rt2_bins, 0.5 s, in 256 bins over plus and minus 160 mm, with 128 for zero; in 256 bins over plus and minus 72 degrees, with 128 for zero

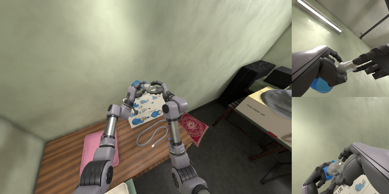R 725 -157 463, 57 79 -22, 82 -55 15, 56, tips 15 11 124, 24 82 125, 5 83 125, -11 40 66, -27 38 59. L 753 -117 453, 53 -85 -4, -29 -13 -95, 21, tips 16 -23 124, 23 -74 125, 5 -46 63, -12 -43 56, -28 -41 51. Base. Head -13 44. Camera 240 -18 866, 70 -16 -70, -22 -98 0

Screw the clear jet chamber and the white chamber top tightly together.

0 136 137 127 126 134 129 132 128 132 128 128 124 128 128 124 128 128 128 128 128 128 128 128 128 128 128 128 128 238 128 128 128 128 128 128 128 128 128 128 128 128 128 128 128 128 128 128 128 128
